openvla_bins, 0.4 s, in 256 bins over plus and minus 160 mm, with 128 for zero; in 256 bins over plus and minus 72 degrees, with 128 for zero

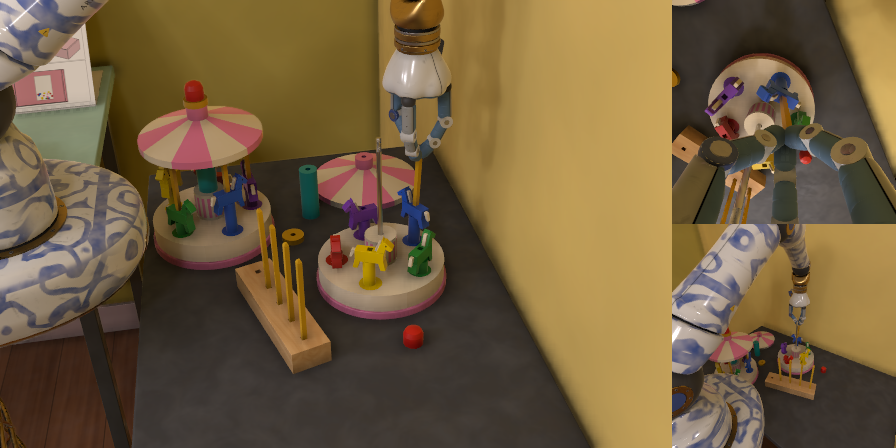R 113 -106 1179, 5 84 54, 63 40 -67, 0, tips 0 -7 147, 6 4 147, -6 4 147. Base. Camera 759, -4 -84 -55

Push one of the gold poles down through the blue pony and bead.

125 128 132 128 128 128 1 128 128 128 128 128 128 128 128 128 128 128 128
